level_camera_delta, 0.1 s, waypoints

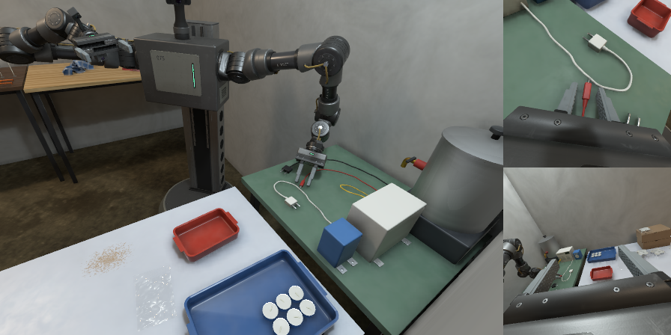R -412 175 795, 71 7 -70, -71 10 -70, 110. L 228 588 746, -32 69 -65, -90 0 44, 36. Base. Camera 604, 3 58 81, 100 -5 0

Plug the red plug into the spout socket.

R500500500 L499499501500500500464 B500500500
